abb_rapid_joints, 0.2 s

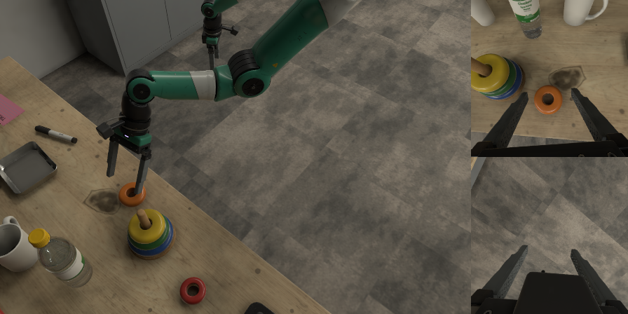R joints 5 36 19 0 -55 -5, 375 -235 770, 0 0 -100, 0 -100 0, 80. L joints 21 35 66 158 78 45, 461 468 975, 21 48 -85, 91 -41 0, 80. Torso joints 407. Base. Camera 125 891 1719, 9 -58 -81, -99 -15 0
T_ROB_R: MoveAbsJ [5.4,35.7,19.2,0.0,-54.8,-5.3], vmax, fine, tool0;
T_ROB_R: g_MoveTo 80.0;
T_ROB_L: MoveAbsJ [20.5,34.7,65.8,157.7,78.2,45.5], vmax, fine, tool0;
T_ROB_L: g_MoveTo 80.0;
Set_torso [406.9];
Set_base [0.0,0.0,0.0];

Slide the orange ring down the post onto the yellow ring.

T_ROB_R: MoveAbsJ [5.4,35.4,19.7,0.0,-55.1,-5.4], vmax, fine, tool0;
T_ROB_L: MoveAbsJ [20.5,34.8,65.7,157.7,78.2,45.5], vmax, fine, tool0;
Set_torso [405.3];
Set_base [0.1,-0.1,0.0];
